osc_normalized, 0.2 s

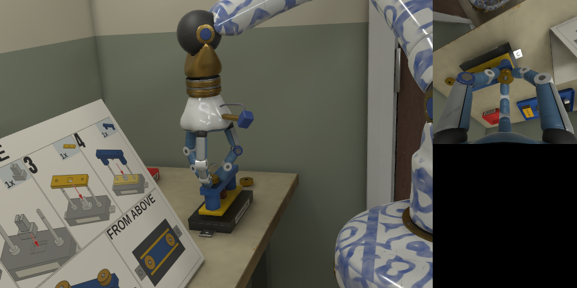R 461 -76 97, 0 0 -100, 81 59 0, 23, tips 0 -19 146, 17 12 146, -17 10 146. Base. Camera 153 714 408, 33 -90 -29, -94 -33 -7

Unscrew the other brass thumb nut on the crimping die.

[-0.001, -0.003, 0.005, -0.001, 0.009, 0.660, 0.88, 0.000, 0.000, 0.000, 0.000, 0.000, 0.000, 0.000, 0.000, 0.000, 0.000, 0.000, 0.000]
